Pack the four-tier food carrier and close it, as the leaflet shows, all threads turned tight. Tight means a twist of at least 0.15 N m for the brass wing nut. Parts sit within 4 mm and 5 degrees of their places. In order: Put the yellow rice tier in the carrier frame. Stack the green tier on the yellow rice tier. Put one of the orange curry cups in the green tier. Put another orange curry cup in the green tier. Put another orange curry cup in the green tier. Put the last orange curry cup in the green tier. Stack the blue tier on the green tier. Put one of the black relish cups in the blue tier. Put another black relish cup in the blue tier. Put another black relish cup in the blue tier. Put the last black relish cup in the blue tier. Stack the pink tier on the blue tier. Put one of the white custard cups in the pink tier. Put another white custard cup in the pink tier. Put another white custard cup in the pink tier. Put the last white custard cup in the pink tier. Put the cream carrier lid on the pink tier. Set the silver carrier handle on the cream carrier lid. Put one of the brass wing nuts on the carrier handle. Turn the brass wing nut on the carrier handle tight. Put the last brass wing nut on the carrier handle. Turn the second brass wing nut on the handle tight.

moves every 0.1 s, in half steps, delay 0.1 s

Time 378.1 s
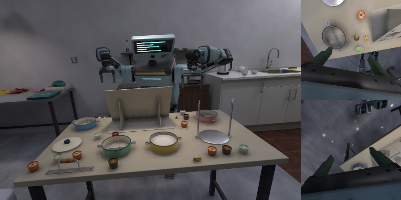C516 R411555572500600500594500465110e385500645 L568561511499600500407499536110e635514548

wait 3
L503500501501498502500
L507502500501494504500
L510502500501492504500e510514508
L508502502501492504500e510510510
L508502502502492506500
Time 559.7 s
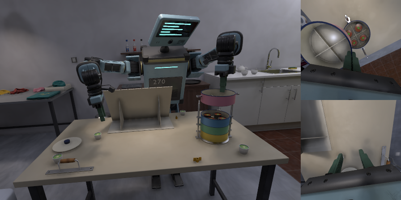C516 R437579438514599503520500402050e405515509 L586549435501600499568500573002e624498505

L527502574e571486546
L533504586499502503500e576484557
L531508586
L520526557501502502500
L509544523
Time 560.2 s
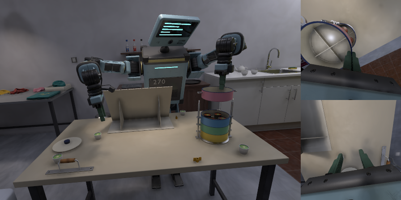C516 R437579438514599503520500402050e405515509 L593551455500600498569501572002e642496518

L502546506
L500532500
L500516500
hold
hold
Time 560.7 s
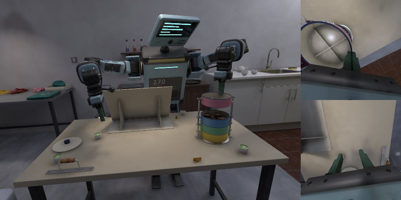C516 R437579438514599503520500402050e405515509 L594560457500600499569501572002e643500517

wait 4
L499500498
L498502497
L499506498
L500508500
L500510500
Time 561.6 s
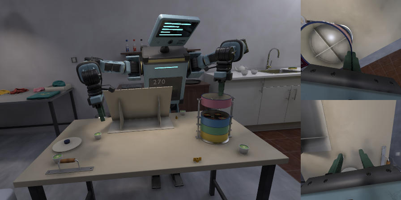C516 R437579438514599503520500402050e405515509 L594561456500600499569501572002e643500517

L500510500
L500512500
L500512500e500500500
L500510500e496496498
L498508501
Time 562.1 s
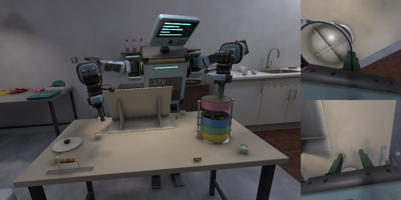C516 R437579438514599503520500402050e405515509 L594564456500600499569501572002e643501516

L500510500
L500510500
L500510500
L500510500
L500510500
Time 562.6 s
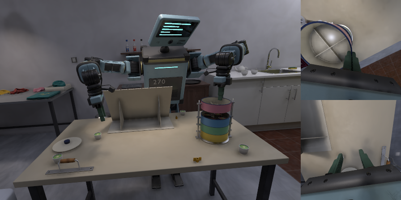C516 R437579438514599503520500402050e405515509 L594567456500600499569501572002e643502516

L500508500
L500506500
hold
hold
hold
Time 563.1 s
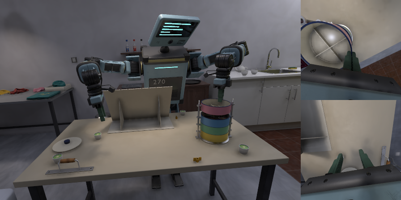C516 R437579438514599503520500402050e405515509 L594569456500600499569501572002e643503516

L500508500
L500516500
L500522500
L500520500
L498516501
L498512501
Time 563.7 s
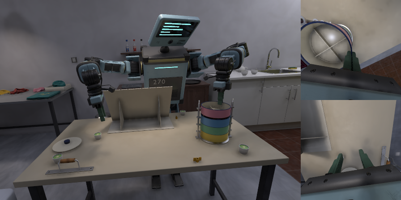C516 R437579438514599503520500402050e405515509 L594574456500600499569501572002e644505515

L500506500
hold
hold
hold
L500500500499500498528
hold
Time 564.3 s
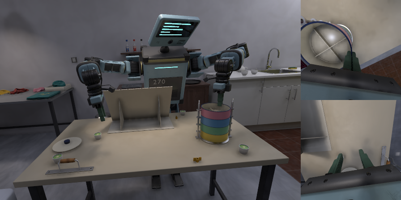C516 R437579438514599503520500402050e405515509 L594575456500600499569501572002e644506515

hold
hold
hold
hold
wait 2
R493502507500498500512 L500486500
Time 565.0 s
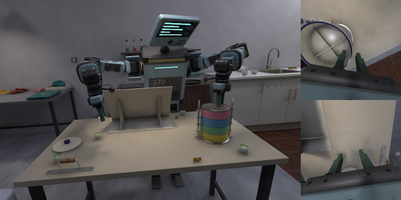C516 R437579438514599503520500402050e405515509 L594575456501600499570501572030e644506515

R483506517500494500500 L502468499
R466512531500486500500 L505448497e500476510
R453520545500478500500e464508540 L514436495e499468513
R443534554499468498500e460512547 L535422488
R441544556501464497500 L558412479
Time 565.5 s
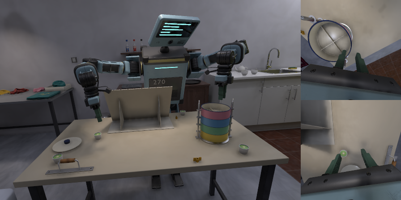C516 R426584447514599504537499407062e397517518 L598560455500600498570501572030e644499518

R453558548502468499500 L568418475
R470558531500474500500 L563428475
R484546516500482500500 L546450482
R493530505500490500500 L529470489
R498514501 L514486495
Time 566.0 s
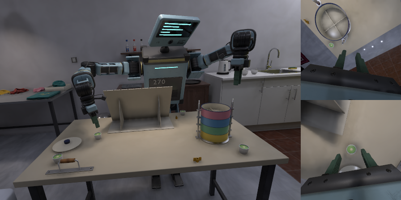C516 R419597455513599508556499417062e393522523 L612543450500600499570501572030e645497520

hold
hold
hold
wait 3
R501512497
R501524497
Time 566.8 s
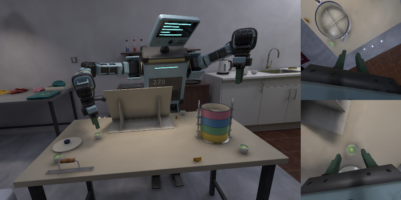C516 R419598455513599508556499417062e393523522 L613543450500600499569501572030e645497521

R500542500
R499554498
R499552498
R500542500
R500530500
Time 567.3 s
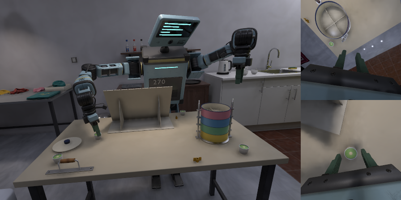C516 R419611454513599508556499417062e395527520 L613543450500600499569500572030e645497520

R500520500e506500491
R500510500
hold
hold
hold
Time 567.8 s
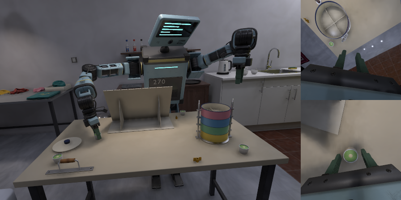C516 R419614455513599508556499417062e396527519 L613543450500600499569500572030e645496521

R500498500500500500475
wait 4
R500500500500500500496
hold
hold
R500490500
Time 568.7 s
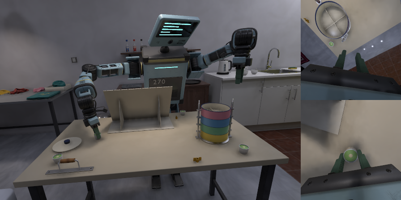C516 R419613455513599508556499417039e396527519 L613543450500600499569501572030e645496521

R500476500
R500452500
R500430500
R500410500
R500402500
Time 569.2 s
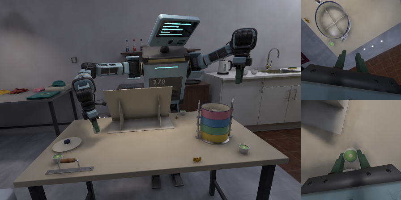C516 R419598454513599507556499417039e393523522 L613543450500600499569501572030e645496521

R500408500
R501422502e499474503
R500446500
R500468500
R500486500
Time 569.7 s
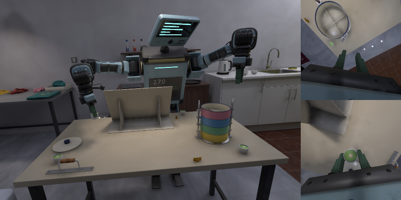C516 R419580455513599508556499417039e393517525 L613543450500600499569501572030e645496521

hold
hold
B500500501
R500500500 B500500508
B499500520
L502500499 B499500535
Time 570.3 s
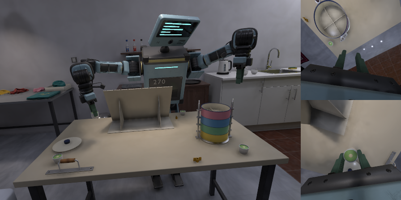C516 R422579452513599508558499419039e394517521 L616543452500600499567500574030e647496524

B499501548
B498502558
B498502565
B498501570
B498501571
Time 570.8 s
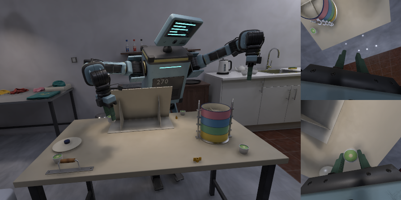C516 R455579433511599511575499434039e412517494 L644543477500600499549501587030e658496554

B498501569
B498501564
B498501556
B499501546
B499501534
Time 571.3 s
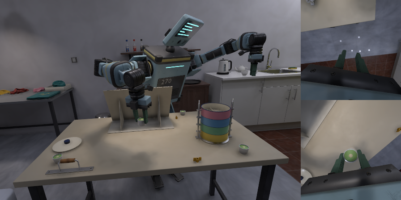C516 R492579422508599513588499453039e437517471 L666543508501600499528501596030e662496586

B499500519
hold
hold
hold
hold
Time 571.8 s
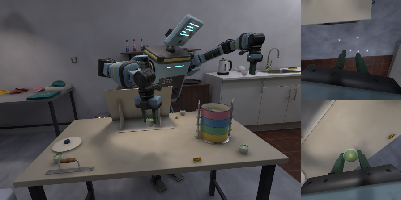C516 R497579421508599513590499456039e440517469 L668543513501600499525501597030e661496590

hold
hold
hold
R509494503500496500500
R524486510500492500500
R544474518500486500500
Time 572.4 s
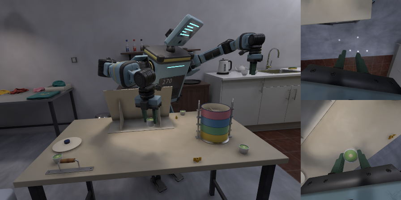C516 R499578421507599513591499458039e441517468 L668543513501600499525500597030e661496590

R562464525500478500500
R578454531500468500500
R591446536500458500500e560468481
R597446537500454500500e570464481
R597448537500450500500e572468484
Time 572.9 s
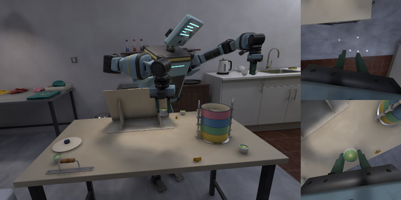C516 R519567430503599514599499486039e455509463 L668543513501600499525501597030e661496590

R595452539500448500500e579468487
R598450539500448500500
R599454541500446500500
R599462541502446499500
R602468538499448498500
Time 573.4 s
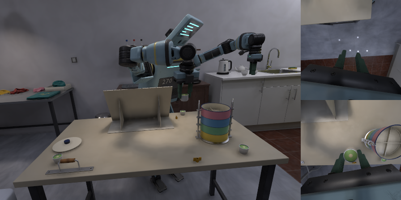C516 R546554441496599514593499536039e479502461 L668543513501600499525500597030e661496590

R602478538499452498500e602484510
R595496539500458500500e595490514
R584516534500464500500
R562542523499470498500
R538558513499476498500
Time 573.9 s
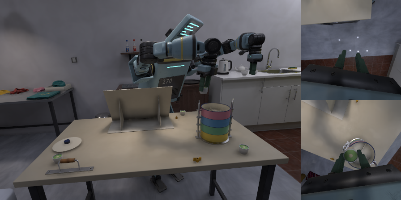C516 R572553451491599511571499571039e503503464 L669543513501600499525501597030e661496590

R516550506500484500500
R505534504500490500500
R500518500
hold
hold
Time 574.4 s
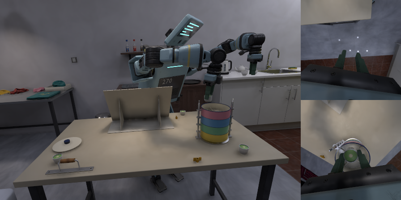C516 R575563452490599510562499578039e505507463 L668543513501600499525501597030e661496590

R500498500
hold
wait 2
R502512499
R502528499
R502544499
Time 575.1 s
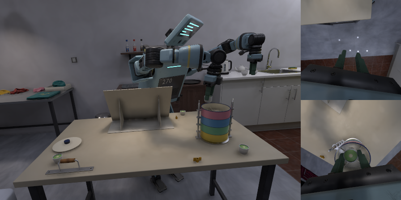C516 R575565452490599510563499578039e506508463 L668543513501600499525501597030e661496590

R499554498
R499552498
R500544500e503514498
R500530500
R500518500
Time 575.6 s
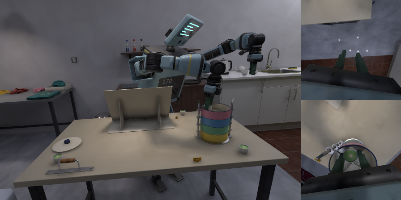C516 R575578452490599510563499578039e506513462 L668543513501600499525500597030e661496590

R500508500
hold
hold
R500500500500500500511
hold
hold
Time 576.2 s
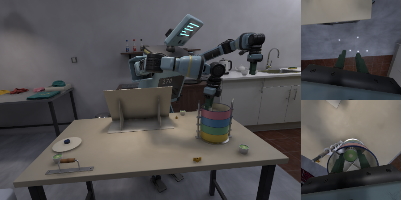C516 R575579452490599510563499578049e506514462 L668543513501600499525501597030e661496590

hold
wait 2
R500486500 L487506502500502500532
R500468500 L470514506500506500500
R500448500 L446526510501514502500
R496436498500502500500 L421538513502520503500
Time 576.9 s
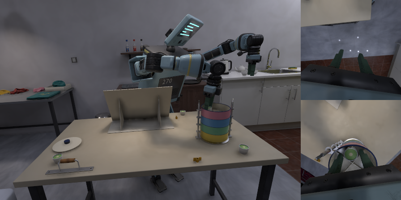C516 R575574452490599510563499578050e506511462 L664545514501600499528500596060e662497592

R480430489500510500500 L404548516501526504500
R461432476500518500500 L395552517501532504500e502506499
R443428464500526500500 L389552519502536503500
R430426456500530500500e444462500 L389552519502538503500
R430430456500530500500 L389554519503540505500
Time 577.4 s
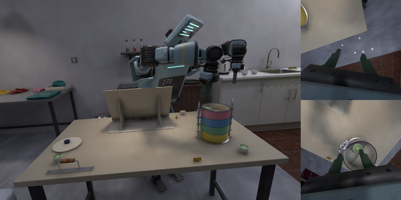C516 R566555446492599511574499567050e495502462 L636559518498600501554500584062e663500590

R438442463501526502500 L392554519503540505500
R456460472501516502500 L392554519503542505500e485510447
R473476482500508500500 L392552519505542504500e479506439
R487490492 L394552520505542504500e474512431
L392554519505542504500e467516421
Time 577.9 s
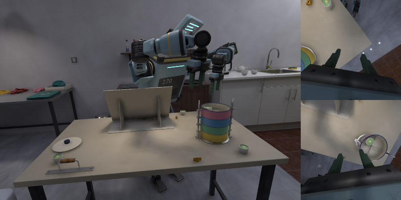C516 R553543438494599512584499553050e487498463 L606574523496600506583499556062e658503574

L393554518505540504500e457520418
L394552520504538502500e444522412
L393552518504536502500e437524412
L396554519504534502500e429530415
L404548516503528501500
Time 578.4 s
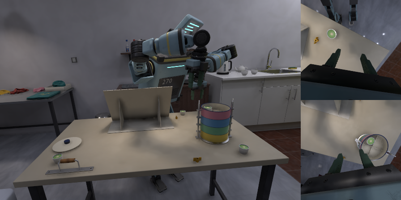C516 R553543438493599512584499554050e487498463 L576589528498599512598499522062e641509550

L415542515501522502500
L439530511501516502500
L465518505501508502500
L484508501
L496502501500500500500
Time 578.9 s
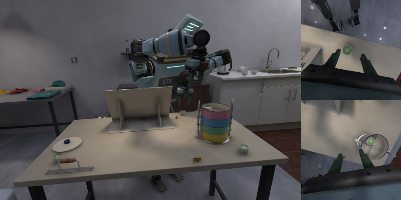C516 R553543438494599512584499554050e487498463 L558598531499599514600500506062e629515539

hold
hold
hold
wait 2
L499510498
L495522496
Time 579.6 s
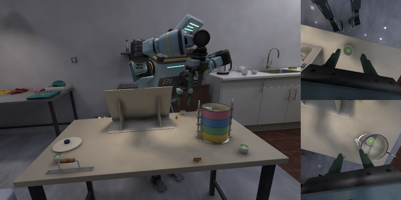C516 R553543438494599512584499554050e487498463 L558598531499599514600500506062e629516539

L492538496
L491550494500502500500e486526488
L495550496e488526489
L499542498e493524493
L500530500e495518496
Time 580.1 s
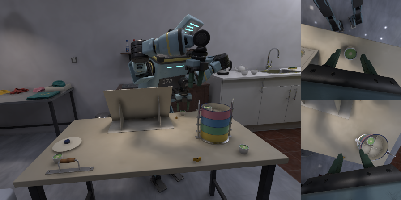C516 R553543438493599512584499554050e487498463 L556610530500599514600500505062e626523536

L500520500
L500510500
hold
hold
L500500500500500500475
hold
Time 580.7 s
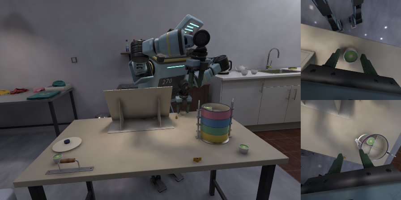C516 R553543438494599512584499554050e487498463 L556613530500599514600500505062e625524536

hold
hold
hold
hold
L500486500500500500496
L503470501
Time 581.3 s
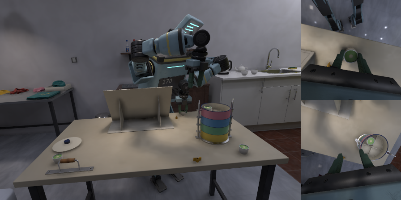C516 R553543438494599512584499554050e487498463 L556613530500599514600500506039e625524536

L509460503
L520454508
L546444517
L570436527e570448556
L583432532e580442573
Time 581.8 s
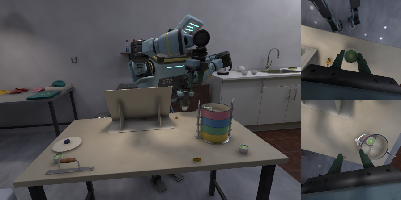C516 R553543437494599512584499554050e487498463 L564600532500599514600500506039e636514544

L589432533500500500500e579448586
L592432534e577460597
L593434535e574466607
Re500498500 L593436535e565470618
L594436534e555478620
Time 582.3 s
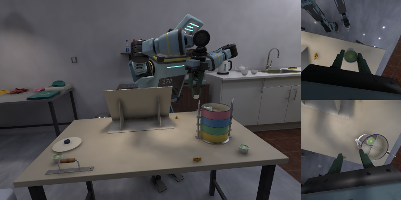C516 R553543437494599512584499554050e487498463 L589581542499599513600500506039e657503573

L594436534e548488625
L593438535e534492622
L588442532
L577448527
L556462517
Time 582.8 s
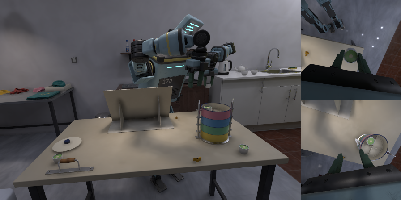C516 R553543438494599512584499554050e487498463 L614564551499599513600500506039e666502605

L536478509
L517490503500500500500
hold
L500500500
hold
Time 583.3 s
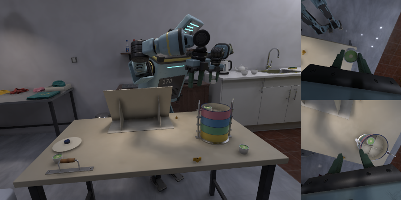C516 R553543438494599512584499554050e487498463 L621559554499599514600500506039e666503610

B500500499
B501497492
B503492480
B506486465
B508481452
B509476442
